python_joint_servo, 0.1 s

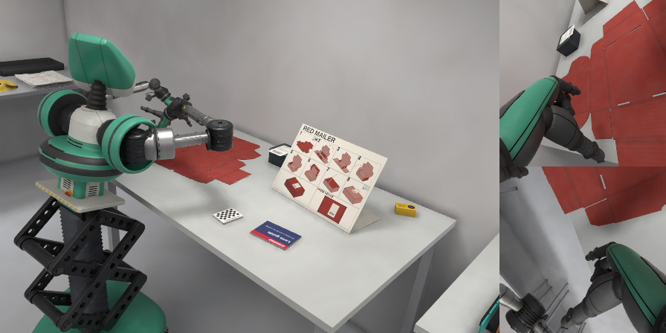R joints 104 33 -88 108 -58 47 -56, 406 144 206, -38 92 -4, 23 6 -97, 72, tips 15 -12 123, 15 105 124, 6 44 74, -10 40 66, -21 39 60. L joints 87 47 -64 78 101 -65 -48, 642 180 124, 18 -5 -98, -35 93 -11, 71, tips 15 12 123, 15 -104 124, 6 -44 74, -10 -40 66, -21 -39 60. Torso joints 177. Base. Camera -775 -1327 858, 73 55 -42, 62 -78 6
right.servo_j([1.816, 0.582, -1.536, 1.892, -1.020, 0.826, -0.971])
right.gripper.move(0.072)
right.move_thumb(0.015, -0.012, 0.123)
right.move_index(0.015, 0.105, 0.124)
right.move_middle(0.006, 0.044, 0.074)
right.move_ring(-0.010, 0.040, 0.066)
right.move_little(-0.021, 0.039, 0.060)
left.servo_j([1.526, 0.818, -1.124, 1.363, 1.764, -1.127, -0.829])
left.gripper.move(0.071)
left.move_thumb(0.015, 0.012, 0.123)
left.move_index(0.015, -0.104, 0.124)
left.move_middle(0.006, -0.044, 0.074)
left.move_ring(-0.010, -0.040, 0.066)
left.move_little(-0.021, -0.039, 0.060)
torso.move(0.177)
base.move(0.000, 0.000, 0.000)

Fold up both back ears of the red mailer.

right.servo_j([1.804, 0.652, -1.539, 1.889, -0.733, 0.616, -0.806])
right.move_index(0.015, 0.106, 0.124)
right.move_ring(-0.010, 0.041, 0.067)
left.move_index(0.015, -0.106, 0.124)
